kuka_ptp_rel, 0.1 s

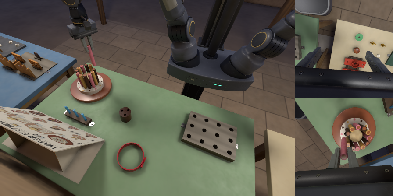R joints 15 22 -57 81 12 68 51, 283 -612 249, 0 1 -100, 85 -52 0, 17. L joints 17 3 -15 104 -18 64 -25, 331 438 265, 0 0 -100, 0 100 0, 110. Torso joints 578. Base. Camera 813 -169 659, -61 -16 -78, -28 96 3

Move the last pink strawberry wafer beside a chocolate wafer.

R: PTP_REL {A1 2.28, A2 2.26, A3 1.47, A4 0.81, A5 1.95, A6 -2.72, A7 -1.33}
R: GRIP(15.1)
